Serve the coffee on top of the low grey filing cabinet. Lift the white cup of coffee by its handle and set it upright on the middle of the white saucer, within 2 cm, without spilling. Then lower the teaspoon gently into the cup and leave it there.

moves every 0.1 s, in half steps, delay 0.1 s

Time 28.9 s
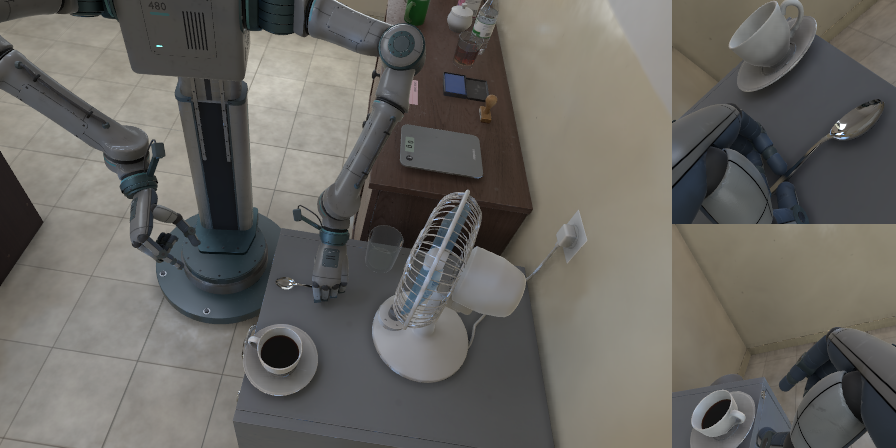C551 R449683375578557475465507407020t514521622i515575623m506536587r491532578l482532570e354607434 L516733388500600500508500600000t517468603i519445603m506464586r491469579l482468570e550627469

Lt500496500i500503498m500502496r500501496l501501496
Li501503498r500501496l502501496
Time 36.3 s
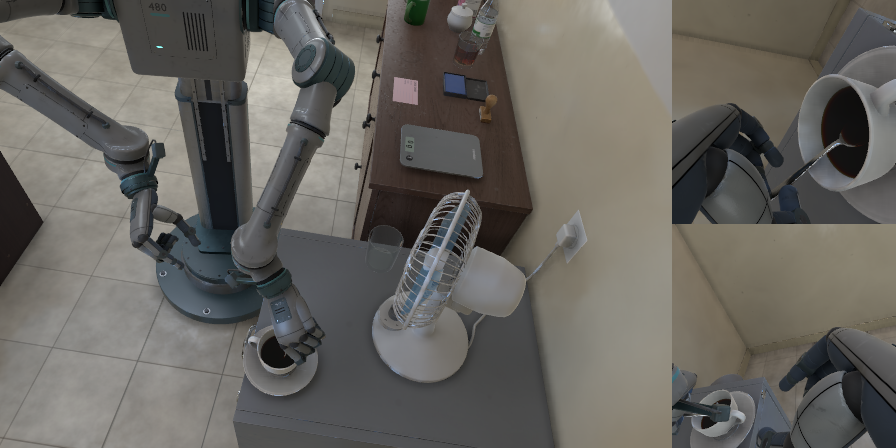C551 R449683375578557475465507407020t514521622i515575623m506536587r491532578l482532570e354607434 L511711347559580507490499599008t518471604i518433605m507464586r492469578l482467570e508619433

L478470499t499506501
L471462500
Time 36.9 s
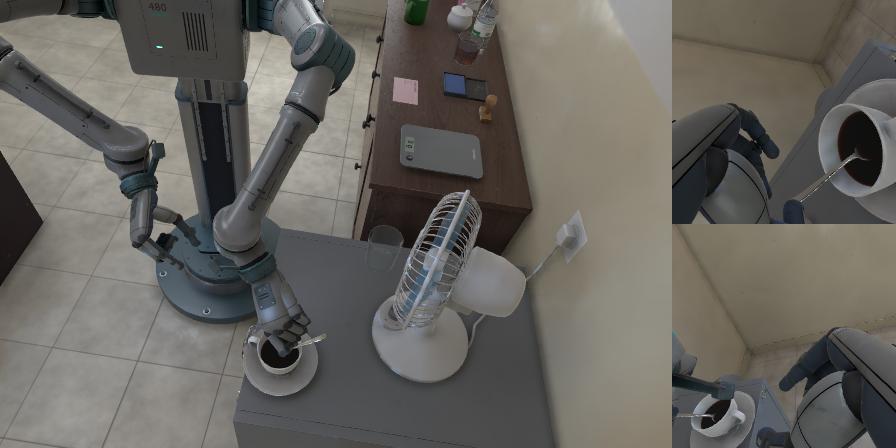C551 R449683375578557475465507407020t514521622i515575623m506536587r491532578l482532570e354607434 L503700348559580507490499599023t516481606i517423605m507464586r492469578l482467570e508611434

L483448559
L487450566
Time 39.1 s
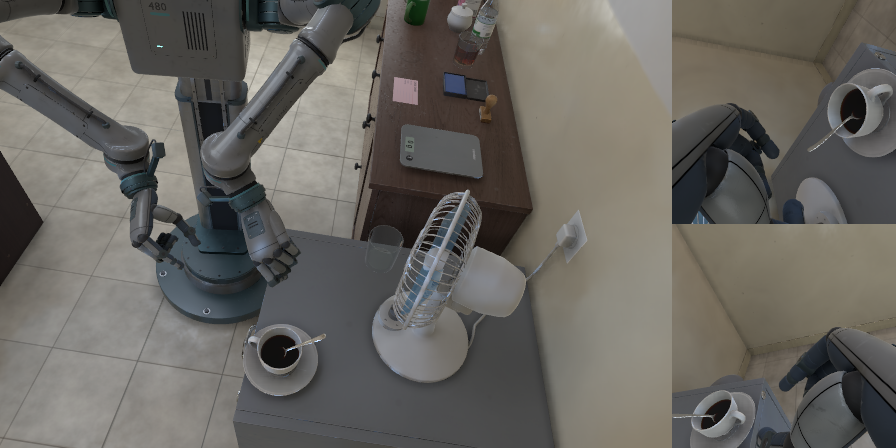C551 R449682375578557474465506407020t514521622i515575623m506536587r491532578l482532570e354607434 L498682370559580507489499599022t516481606i517423605m507464586r492469578l482467570e516591445

hold
hold
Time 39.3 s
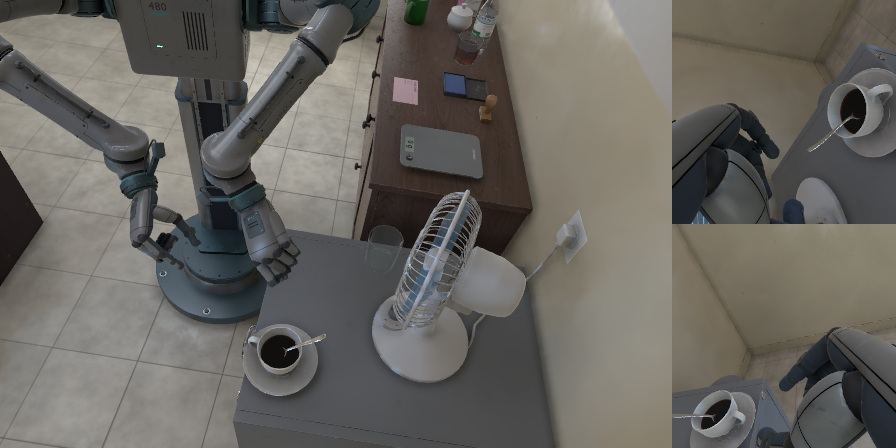C551 R449682375578557474465506407020t514521622i515575623m506536587r491532578l482532570e354607434 L498682370559580507489499599022t516481606i517423605m507464586r492469578l482467570e516591445

done
